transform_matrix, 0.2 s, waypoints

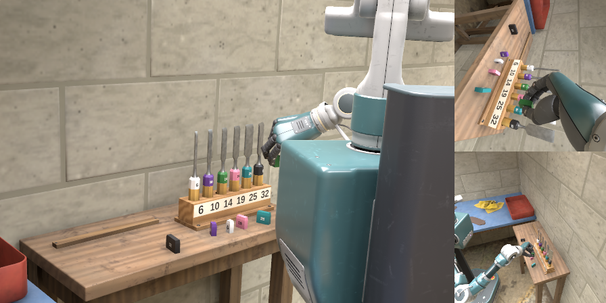R 617 -48 165, 69 16 -71, -22 98 0, 7, tips 15 34 124, 24 57 125, 6 57 125, -10 41 57, -21 40 52. Base. Camera -673 382 502, 94 -23 -24, -22 -97 5
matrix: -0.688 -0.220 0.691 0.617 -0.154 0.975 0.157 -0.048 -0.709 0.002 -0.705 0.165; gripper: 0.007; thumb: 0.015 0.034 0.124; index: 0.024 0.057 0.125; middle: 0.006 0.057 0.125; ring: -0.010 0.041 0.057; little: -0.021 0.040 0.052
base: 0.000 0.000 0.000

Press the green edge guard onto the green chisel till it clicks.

matrix: -0.698 0.057 0.713 0.608 0.064 0.998 -0.017 -0.032 -0.713 0.033 -0.700 0.203; gripper: 0.000; thumb: 0.016 0.045 0.121; index: 0.023 0.052 0.123; middle: 0.006 0.051 0.123
